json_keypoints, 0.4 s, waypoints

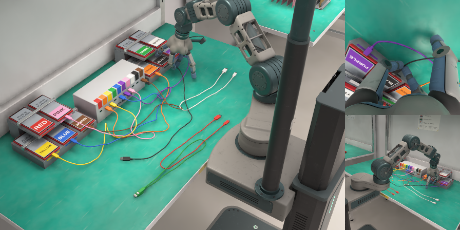R 608 -299 45, 18 1 -98, 0 100 1, 0, tips 0 -9 158, 97 0 156, 0 10 158, -98 0 156. Base. Camera -368 1107 1201, 44 -63 -64, -82 -58 0
{"arm": {"points": [586.6, -300.3, 163.0, 608.5, -309.3, 44.9, 608.5, -289.3, 45.1], "thumb": [0.0, -8.7, 157.6], "index": [97.3, 0.0, 155.5], "middle": [0.0, 9.8, 157.7], "ring": [-97.5, 0.0, 155.6]}, "base": [0.0, 0.0, 0.000]}

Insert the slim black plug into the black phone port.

{"arm": {"points": [592.6, -300.7, 163.3, 614.8, -309.9, 45.3, 614.9, -289.9, 45.4], "thumb": [0.0, 15.4, 140.7], "index": [97.4, 0.0, 155.5], "middle": [0.0, -25.7, 130.9], "ring": [-97.6, 0.0, 155.5]}, "base": [0.1, 0.0, 0.000]}
